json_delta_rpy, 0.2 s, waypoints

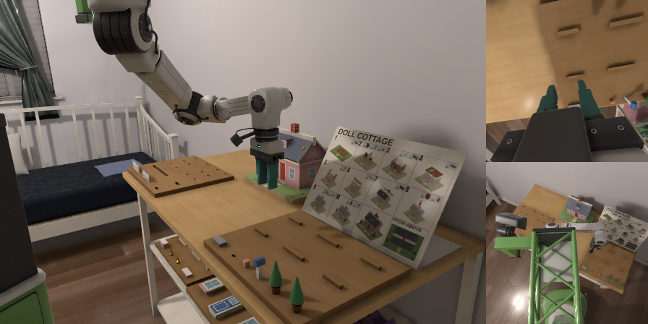R 536 -271 960, 0 0 -100, -47 -88 0, 38. Base. Camera -332 -711 1314, 82 49 -29, 50 -86 -3

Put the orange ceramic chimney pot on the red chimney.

{"arm": {"position": {"x": -51.3, "y": -12.0, "z": -17.3}, "rotation": {"roll": 0.0, "pitch": 0.2, "yaw": 0.0}}, "base": {"forward": -0.1, "left": -0.1, "turn_left": 0.0}}
